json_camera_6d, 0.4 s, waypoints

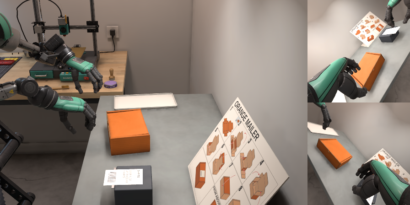R -230 77 1096, 19 85 49, 86 -38 33, 30, tips 15 24 124, 21 69 125, 4 69 125, -13 70 121, -28 72 109. L -257 -49 1366, 21 91 35, -91 5 41, 56, tips 15 -11 125, 21 -82 125, 4 -82 125, -13 -83 121, -28 -85 109. Base. Camera 1571, -1 -91 -41
{"right": {"position": [-0.230, 0.077, 1.096], "rotation": [-0.467, -0.367, 0.805, 0.864, -0.381, 0.328], "gripper": 0.030, "thumb": [0.015, 0.024, 0.124], "index": [0.021, 0.069, 0.125], "middle": [0.004, 0.069, 0.125], "ring": [-0.013, 0.070, 0.121], "little": [-0.028, 0.072, 0.109]}, "left": {"position": [-0.257, -0.049, 1.366], "rotation": [-0.359, 0.406, -0.841, -0.910, 0.049, 0.412], "gripper": 0.056, "thumb": [0.015, -0.011, 0.125], "index": [0.021, -0.082, 0.125], "middle": [0.004, -0.082, 0.125], "ring": [-0.013, -0.083, 0.121], "little": [-0.028, -0.085, 0.109]}, "base": [0.000, 0.000, 0.000]}

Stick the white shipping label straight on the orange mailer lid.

{"right": {"position": [-0.220, 0.080, 1.101], "rotation": [-0.467, -0.369, 0.803, 0.867, -0.371, 0.334], "gripper": 0.030, "thumb": [0.015, 0.024, 0.124], "index": [0.021, 0.069, 0.125], "middle": [0.004, 0.069, 0.125], "ring": [-0.013, 0.070, 0.121], "little": [-0.028, 0.071, 0.109]}, "left": {"position": [-0.246, -0.045, 1.371], "rotation": [-0.359, 0.399, -0.844, -0.912, 0.041, 0.408], "gripper": 0.056, "thumb": [0.015, -0.012, 0.125], "index": [0.021, -0.083, 0.125], "middle": [0.004, -0.082, 0.125], "ring": [-0.013, -0.082, 0.121], "little": [-0.028, -0.085, 0.109]}, "base": [0.003, 0.001, 0.001]}
